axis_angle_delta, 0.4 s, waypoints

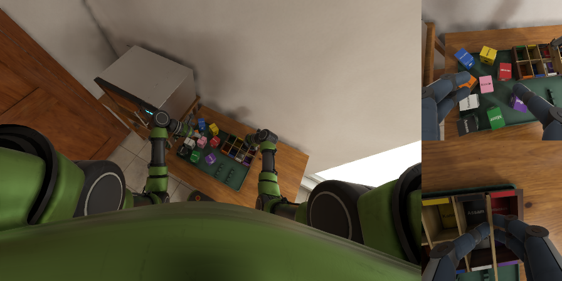R 473 -224 104, 3 -13 -99, -44 -89 11, 0, tips 0 -9 144, 12 7 146, -12 7 146. L 470 116 295, 47 -36 -81, -60 -80 0, 58, tips 0 38 146, 12 -37 146, -12 -37 146. Base. Head 5 66. Camera 93 5 1017, 40 4 -91, 9 -100 0

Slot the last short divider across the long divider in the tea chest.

right position: 0.0 0.0 -1.2; rotation: 0.18 -0.98 0.01 0.1; thumb: 0.0 1.4 -0.7; index: 0.0 -1.2 -0.5; middle: 0.0 -1.2 -0.6
left position: 0.0 0.0 0.0; gripper: 5.8; thumb: 0.0 0.0 0.0; index: 0.0 0.0 0.0; middle: 0.0 0.0 0.0
base: 0.0 0.0 0.0
